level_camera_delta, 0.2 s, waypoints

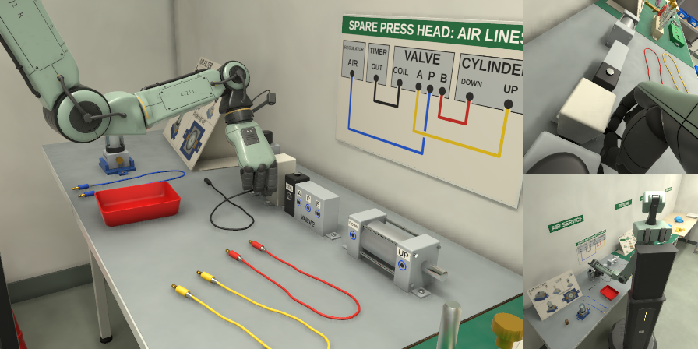R -4 419 1034, -1 97 22, 40 21 -89, 0, tips 23 44 128, 26 66 130, 8 54 76, -14 52 67. Base. Camera 455, 0 34 94, 100 0 0

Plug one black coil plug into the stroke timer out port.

R504500502501500500500t502518491i503482488m500500500r500500500 B500500500
